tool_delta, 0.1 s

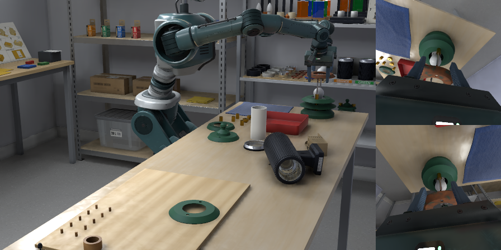R 544 388 2114, 11 95 30, -94 0 33, 61. L 588 387 2235, -11 94 -31, 94 -1 -34, 60. Base. Camera 1311, 0 27 96, 100 1 0

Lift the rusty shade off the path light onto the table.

R485510474500498499499 L485487475500499499499 B500500500
